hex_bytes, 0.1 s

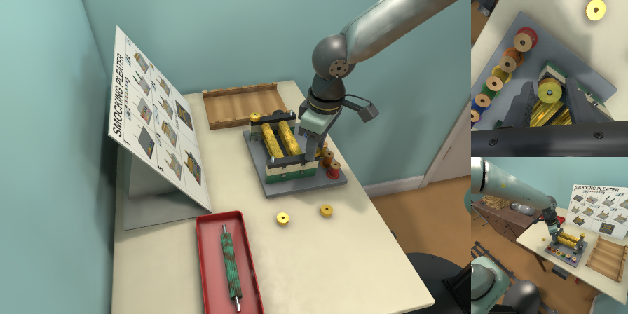R 171 514 534, 0 100 0, -57 0 -82, 35. Camera 612, -1 71 71, 100 1 0

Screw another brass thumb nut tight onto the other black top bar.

800800800803801770AE5
